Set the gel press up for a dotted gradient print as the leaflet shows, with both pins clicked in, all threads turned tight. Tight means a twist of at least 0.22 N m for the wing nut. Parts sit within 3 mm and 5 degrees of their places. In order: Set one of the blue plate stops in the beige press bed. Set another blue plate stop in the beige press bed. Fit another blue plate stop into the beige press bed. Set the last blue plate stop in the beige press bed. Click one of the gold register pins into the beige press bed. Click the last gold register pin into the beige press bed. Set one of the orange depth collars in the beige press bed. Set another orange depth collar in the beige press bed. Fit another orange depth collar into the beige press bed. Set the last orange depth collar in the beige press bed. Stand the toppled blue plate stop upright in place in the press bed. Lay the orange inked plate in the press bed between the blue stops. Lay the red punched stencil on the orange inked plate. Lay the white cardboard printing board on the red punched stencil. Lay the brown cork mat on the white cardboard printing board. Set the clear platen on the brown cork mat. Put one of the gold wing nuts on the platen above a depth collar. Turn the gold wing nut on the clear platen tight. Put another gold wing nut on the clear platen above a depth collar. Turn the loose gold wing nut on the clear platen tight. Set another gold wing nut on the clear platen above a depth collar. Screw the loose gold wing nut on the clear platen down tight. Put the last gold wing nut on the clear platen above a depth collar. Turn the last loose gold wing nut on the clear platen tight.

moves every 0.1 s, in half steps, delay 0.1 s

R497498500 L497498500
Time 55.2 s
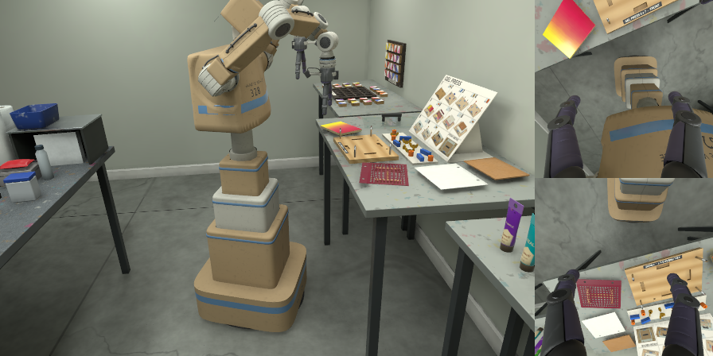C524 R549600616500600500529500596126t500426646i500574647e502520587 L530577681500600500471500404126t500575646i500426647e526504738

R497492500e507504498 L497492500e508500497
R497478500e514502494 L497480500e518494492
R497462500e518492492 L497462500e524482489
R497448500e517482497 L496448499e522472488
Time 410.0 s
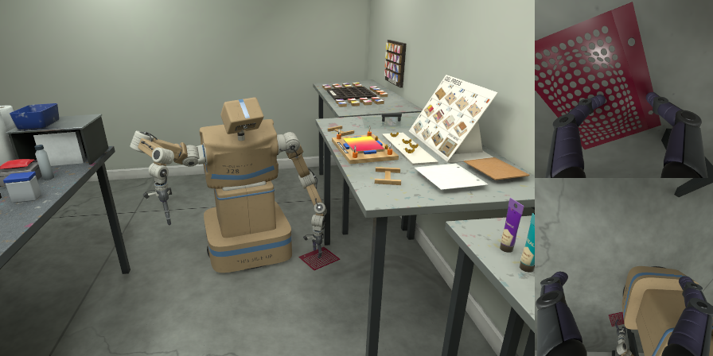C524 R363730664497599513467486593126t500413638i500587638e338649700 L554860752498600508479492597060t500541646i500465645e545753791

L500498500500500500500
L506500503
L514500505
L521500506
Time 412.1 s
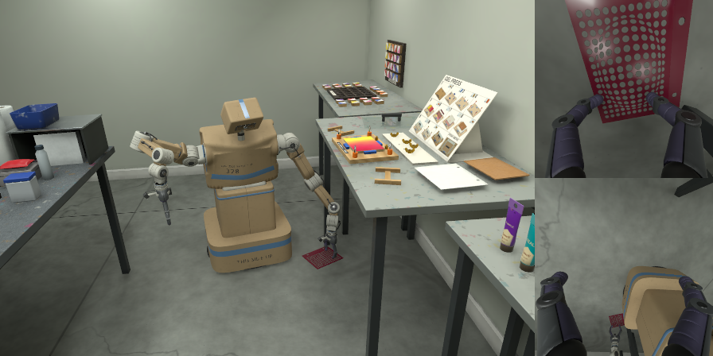C524 R363730664497599513467486593126t500413638i500587638e338649700 L574855741495599509458490590063t500541646i500461646e554751775

L522496479
hold
hold
L500498500
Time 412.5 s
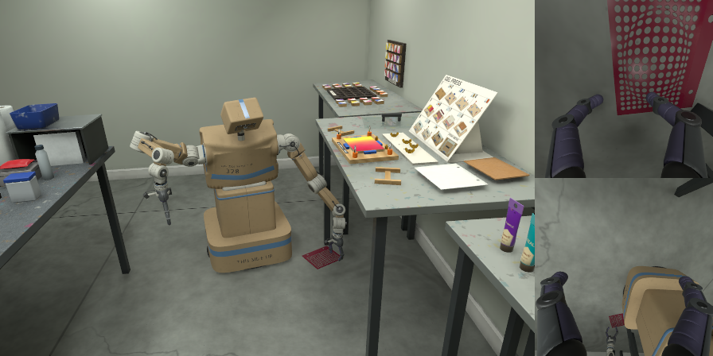C524 R363730664497599513467486593126t500413638i500587638e338649700 L580855736494599510452489587063t500541646i500461646e556749766

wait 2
Lt500501500
Lt500505501i500495501
Lt500516503i500483503
Lt500524502i500476502
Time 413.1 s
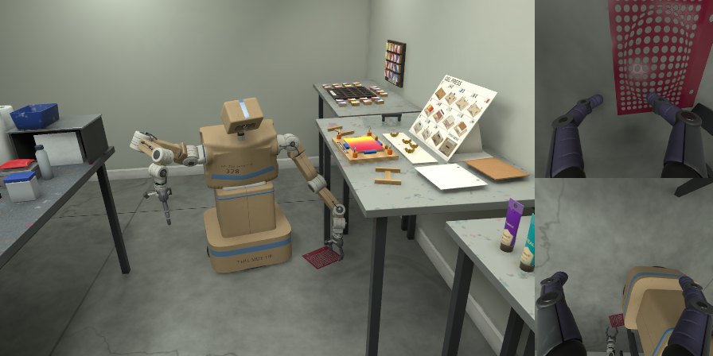C524 R363730664497599513467486593126t500413638i500587638e338649700 L580855736495599510452489587065t500542646i500461646e556749765

Lt500527499i500470499
hold
hold
Lt500503499i500495499
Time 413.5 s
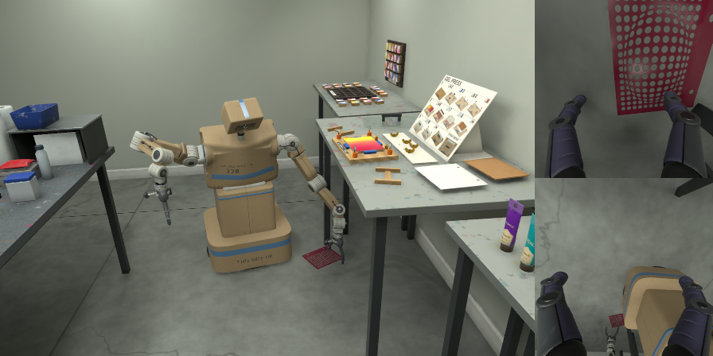C524 R363730664497599513467486593126t500413638i500587638e338649700 L580855736495599510452489587124t500571647i500431648e556749765

Lt500502499
Lt500496500i500506500
Lt500488500i500512500
Li500511500
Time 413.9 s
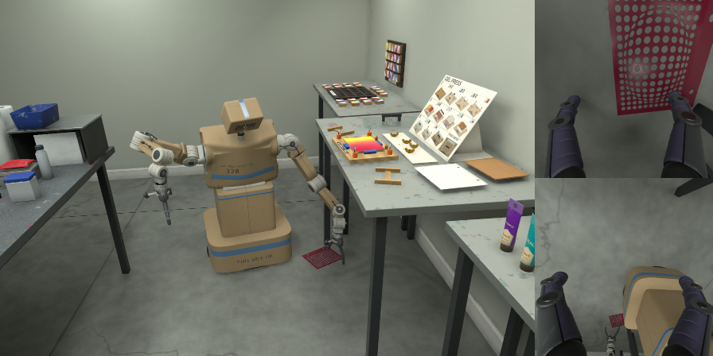C524 R363730664497599513467486593126t500413638i500587638e338649700 L580855736495599510452489587126t500574646i500427647e556749765

Lt500490499i500510499
Lt500493499i500511499
Li500511500
Lt500495500i500512500
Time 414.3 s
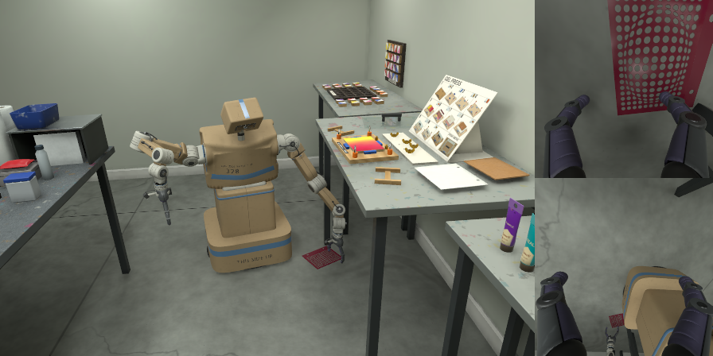C524 R363730664497599513467486593126t500413638i500587638e338649700 L580855736495599510452489587101t500560646i500442647e556749765

Lt500494500i500513497
Lt500492500i500512494
Lt500492500i500513488
Lt500492500i500512487
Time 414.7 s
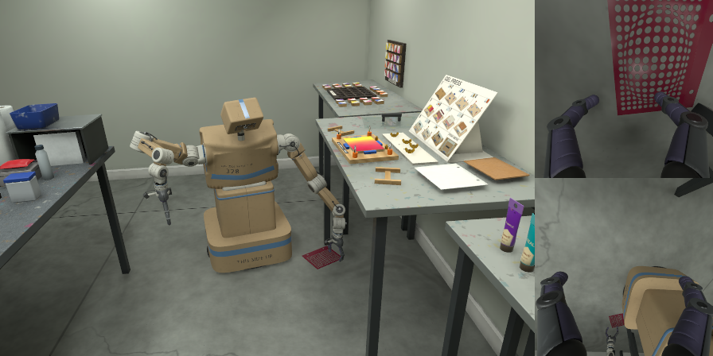C524 R363730664497599513467486593126t500413638i500587638e338649700 L580855736495599510452489587078t500552646i500458644e556749765

Lt500492497i500511490
Lt500492493i500505494
Lt500492490i500502498
Lt500488487i500503500
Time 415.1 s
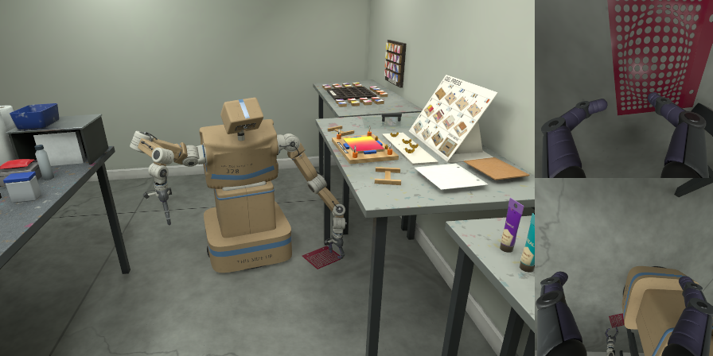C524 R363730664497599513467486593126t500413638i500587638e338649700 L580855736495599510452489587055t500542643i500471631e556749765

Lt500489490i500503500
Lt500491494
Lt500498502i500505498
Lt500493501i500519491
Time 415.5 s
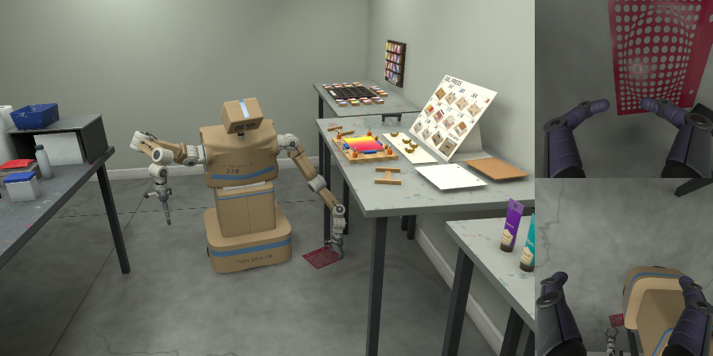C524 R363730664497599513467486593126t500413638i500587638e338649700 L580855736495599510452489587039t500529630i500473631e556749765

Lt500502499i500499500
Lt500496497i500499501
Lt500501498i500490504
hold
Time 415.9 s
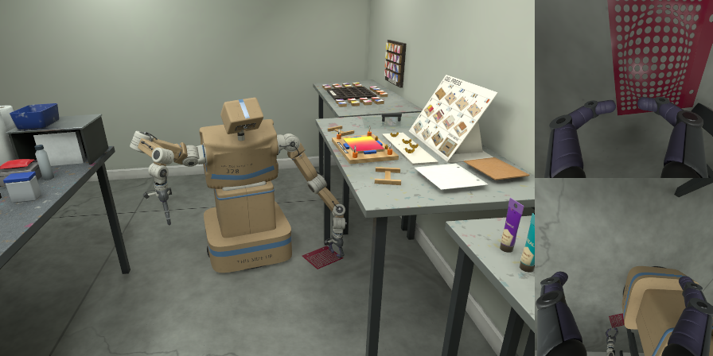C524 R363730664497599513467486593126t500413638i500587638e338649700 L580855736495599510452489587031t500527631i500479629e556749765

hold
hold
hold
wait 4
L497514503499498499500
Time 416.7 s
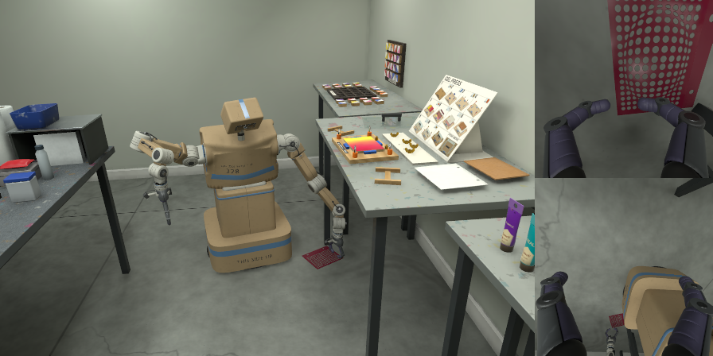C524 R363730664497599513467486593126t500413638i500587638e338649700 L580855736495599510452489587035t500526630i500474630e556749765

L495530506
L497534506497498500500
L499526504
L499516501
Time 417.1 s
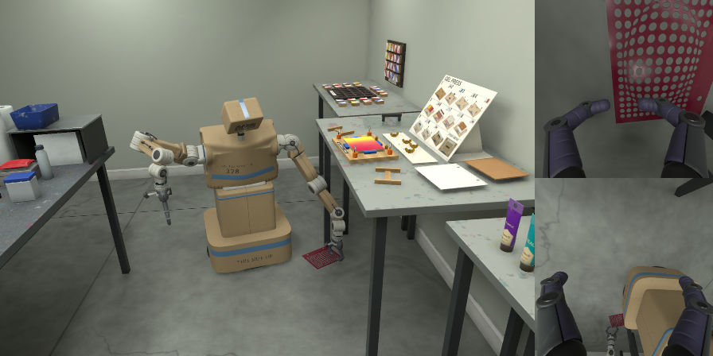C524 R363730664497599513467486593126t500413638i500587638e338649700 L580861737494599508451490586035t500526630i500474630e556748759

L496510502501502499500
L496502504
hold
L499496501
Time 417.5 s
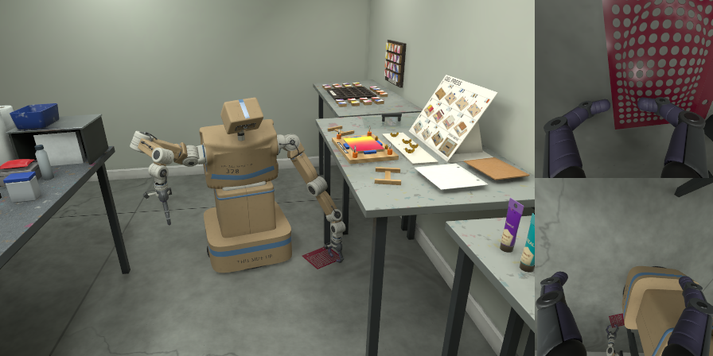C524 R363730664497599513467486593126t500413638i500587638e338649700 L579864737495599509451490587035t500526630i500474630e555747753

hold
hold
hold
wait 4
L499498501
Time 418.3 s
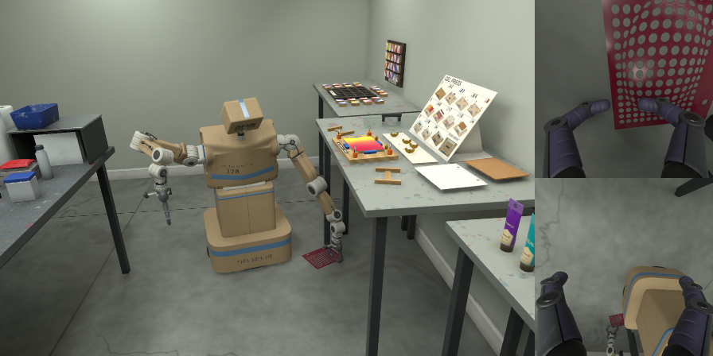C524 R363730664497599513467486593126t500413638i500587638e337649700 L579864737495599509451490587035t500526630i500474630e555747753

hold
L499498501
hold
hold
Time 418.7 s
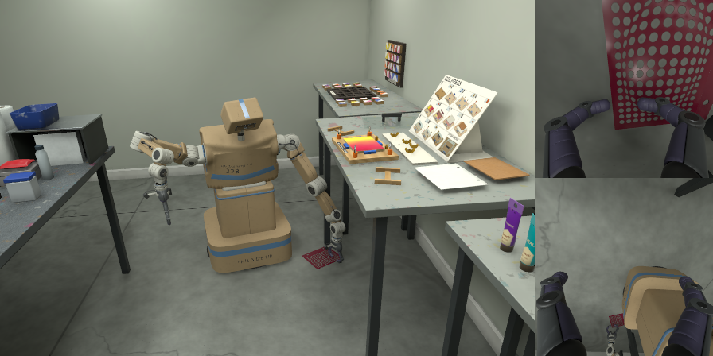C524 R363730664497599513467486593126t500413638i500587638e338649700 L579864737495599509451490587035t500526630i500474630e555747753

hold
L497496503
L495498506
L495498509
L496498510
